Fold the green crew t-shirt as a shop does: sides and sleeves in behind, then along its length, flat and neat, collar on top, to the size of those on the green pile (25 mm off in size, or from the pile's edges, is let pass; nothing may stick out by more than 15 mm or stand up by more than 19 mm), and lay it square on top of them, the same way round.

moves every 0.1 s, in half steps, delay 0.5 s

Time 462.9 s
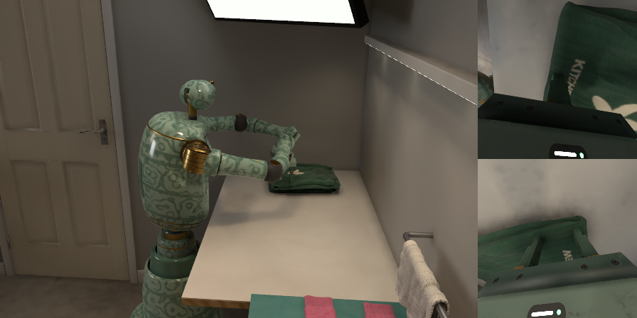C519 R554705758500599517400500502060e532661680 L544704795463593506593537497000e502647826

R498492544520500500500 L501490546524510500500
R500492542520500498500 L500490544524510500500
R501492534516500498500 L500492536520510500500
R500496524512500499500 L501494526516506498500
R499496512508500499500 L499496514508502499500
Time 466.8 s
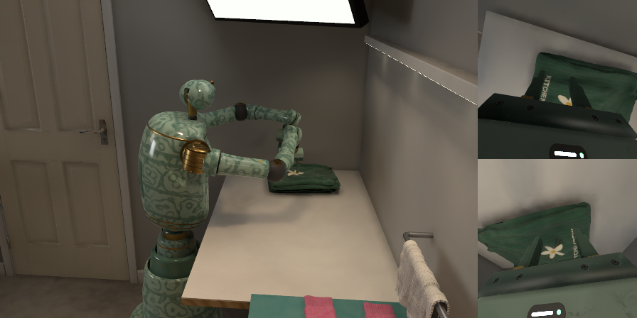C519 R561691751501595530400500503060e535657668 L561682808493592537600508498047e503633823

R508548475492500499500 L508494497499500494500
R507536485
R501520494
R500506498498500500500
hold
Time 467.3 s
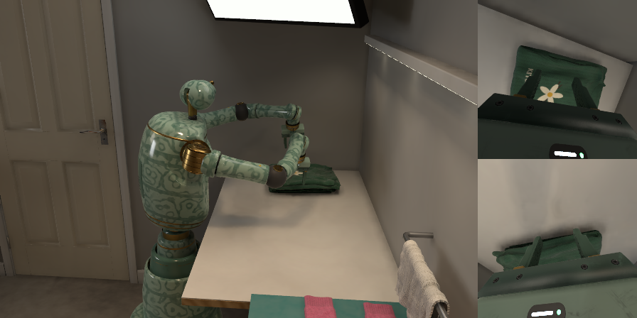C519 R566702736500598521400500503060e533663661 L570675805509592537600491498061e504632821

hold
hold
hold
R501500506
R501502514
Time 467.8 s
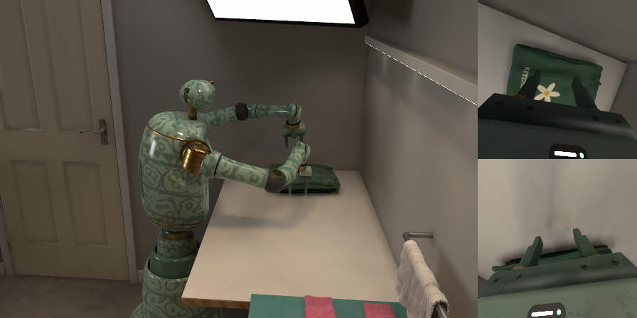C519 R568709733500598517400500503060e533665661 L571675805511592537599489498061e504632822

R502504520
R502504524
R503504526
R503504526
R503504526
R503502528
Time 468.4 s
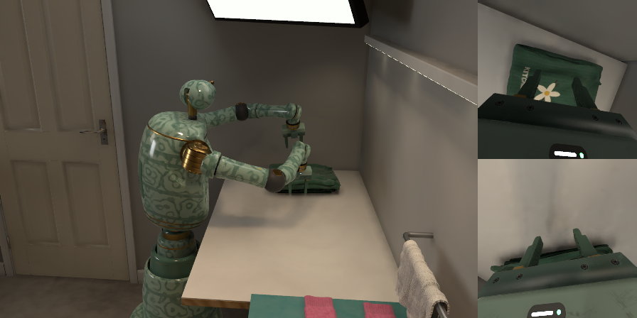C519 R568709734500599517400500503060e533665662 L571675805511592537599490498061e504632822

R501500526
R501498526
R501498526
R501498528
R499496528
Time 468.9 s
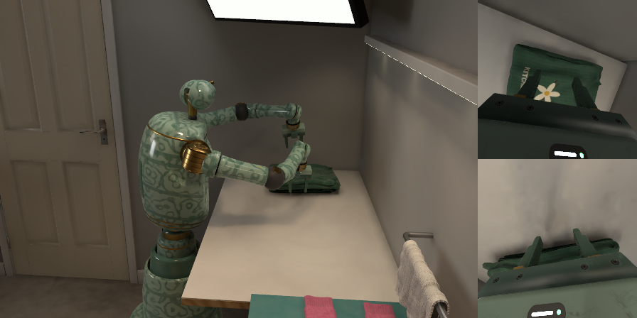C519 R569711742500599517400499503060e533665671 L571675805511592537599490498061e504632822

R499494526
R499494526
R499492526
R500486522
R500480518
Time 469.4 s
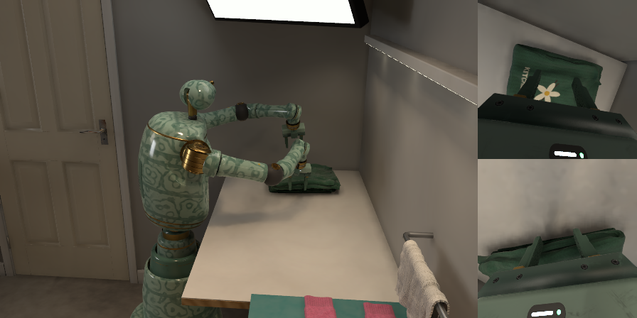C519 R570711749500599517400500503060e532663679 L571675805511592537599490498061e504632822

R499476510
R500472504
R500470500
R498472498
R498478498
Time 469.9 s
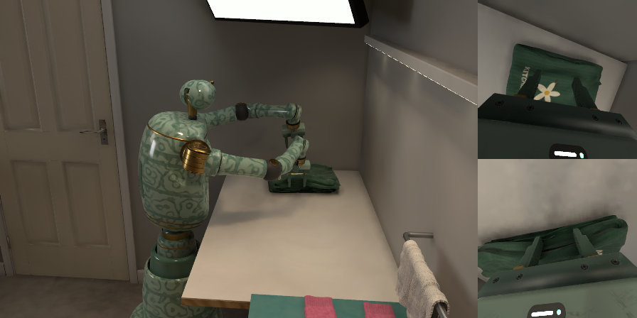C519 R570708755500599517400500503060e531661686 L571675805511592537599490498061e504632822

R500484498
R500492500
R500496500
hold
hold
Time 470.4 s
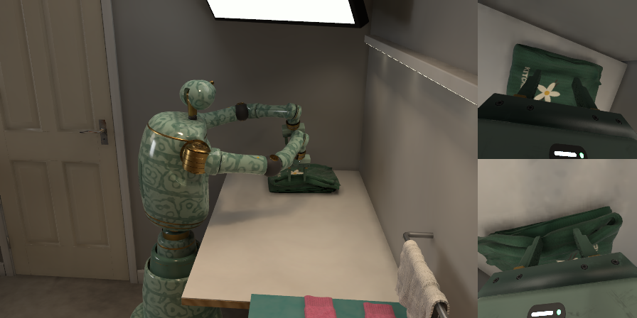C519 R569702756500599517400500503060e532658686 L571675805511592537599490498061e504632822

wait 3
R500488480508500499506
R500476458516500498516
R502466436524500500500
R505462425528500499509
R509482425530500499500
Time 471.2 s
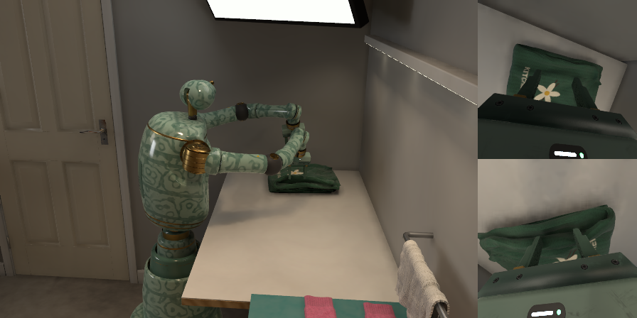C519 R570700756500599517400500503060e532656686 L571675805511592537599490498061e504632822

R511506429530500501508
R513520430530500501500
R515522430532498501507
R513524432532498499500
R512528435530500499506
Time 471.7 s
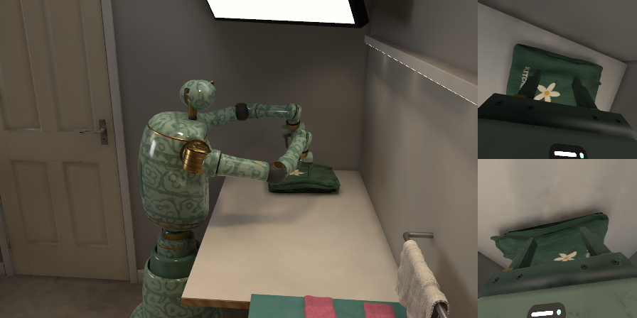C519 R571693743502594535400501503085e534662661 L571675805511592537599490498061e504632822

R512538441530500499500
R511544447530500499504
R508538459526500499500
R505526471518500500500
R502514484510500501500
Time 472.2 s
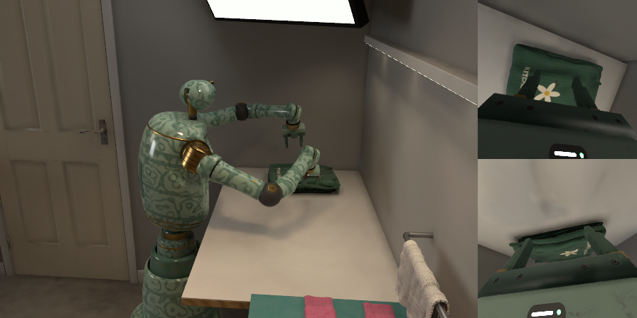C519 R575699724502580560400500502106e524676639 L571675805511592537599490498061e504633822

hold
hold
hold
hold
hold
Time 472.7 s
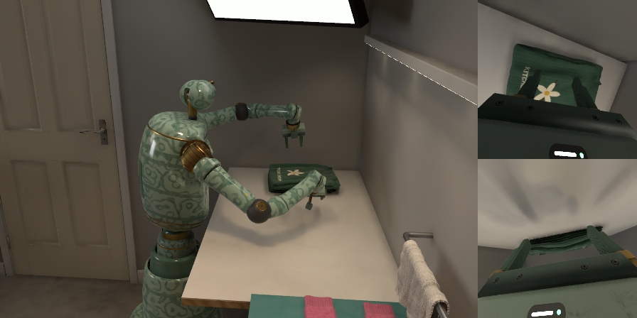C519 R577708713502565576400500502110e516685633 L571675805511592537599490498061e504632822

R498498502
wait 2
R498498500
hold
R500496502500500500494
R502490516494500499500
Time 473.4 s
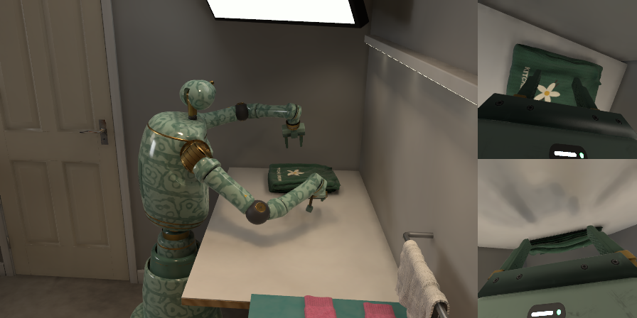C519 R577708713502564577400500502110e516685633 L571675805511592537599490498061e504632822

R503482534488500499488
R505472552482500500500
R508466563480500500490
R509462567478500500500
R509462567476502500490
R508468565476502500500
R506478566476500500491
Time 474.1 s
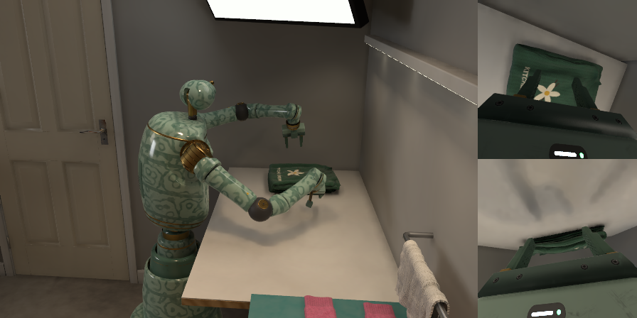C519 R578705719502570571400500502092e520681637 L571675805511592537599490498061e504632822

R505486568474500501500
R504492566474500499490
R506494566474500499500
R506496564474500501496
R503496552480500500500
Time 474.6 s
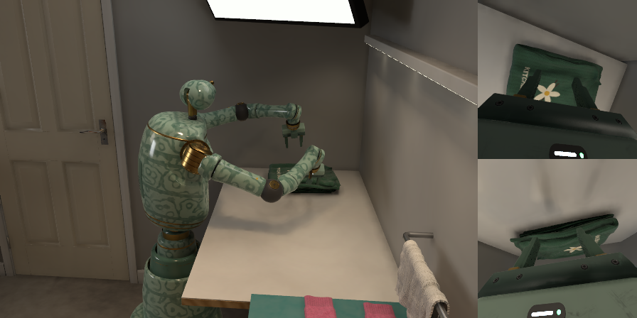C519 R580697737501584555400499503063e531669656 L571675805511592537599490498061e504632821

R500496538486500499500
R500498518492500499500
R501498506
hold
hold
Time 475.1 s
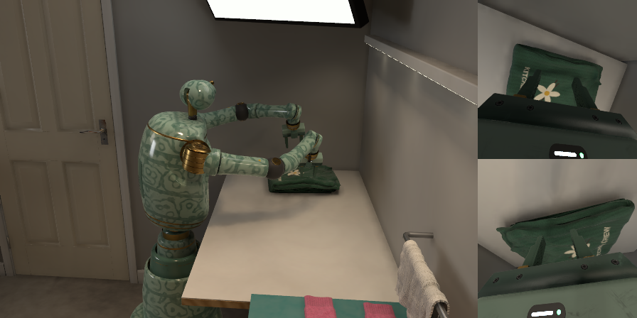C519 R582695754500594534400499502050e533656683 L571675805511592537599490498061e504632821

R498506500
R498516500
R498524500498500500500
R500528500
R498528502498500500500
